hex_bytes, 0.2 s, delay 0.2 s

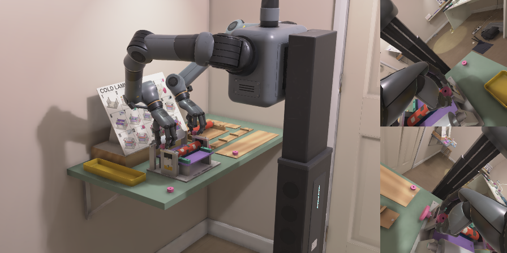R 24 670 2026, 0 100 0, 73 0 -68, 32, tips 16 22 124, 26 71 125, 6 71 125, -13 40 66. L -105 670 1854, 1 100 1, -74 0 68, 32, tips 17 -22 123, 26 -71 125, 6 -71 125, -13 -40 66. Base. Camera 799, 0 31 95, 100 0 0

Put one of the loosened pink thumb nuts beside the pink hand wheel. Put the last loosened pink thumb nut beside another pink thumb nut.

8088107FF805809D32A9C8008008008008008008008008008008008007FC7F48017F2802D3DA9D800800800800800800800800800800800800800800800
